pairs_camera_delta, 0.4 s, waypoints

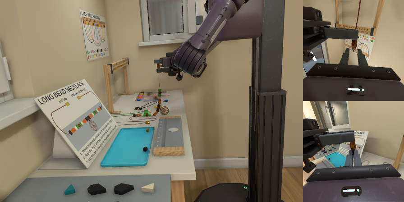R 44 -169 1319, -77 22 -60, -63 -12 77, 4. L 38 -218 1300, -64 -14 76, -76 21 -61, 24. Base. Camera 417, -8 -97 -24

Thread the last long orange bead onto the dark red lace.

R: position x=+0 y=+0 z=+0 rotation rx=+0.2 ry=+0.0 rz=-0.1 grip=-4 | L: position x=+0 y=-1 z=+0 rotation rx=+0.0 ry=+0.1 rz=-0.5 grip=-24 | base forward=+1 left=+0 turn_left=+0.0
